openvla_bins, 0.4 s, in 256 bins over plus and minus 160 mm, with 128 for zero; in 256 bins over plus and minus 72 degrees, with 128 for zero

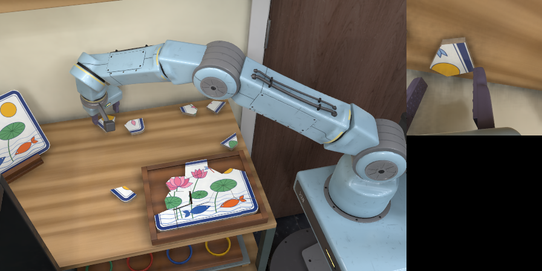R -299 -46 1092, -15 55 82, -70 52 -48, 60. Base. Camera 1648, -1 -69 -73

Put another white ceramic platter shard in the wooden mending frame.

128 131 132 128 127 129 212 128 128 128
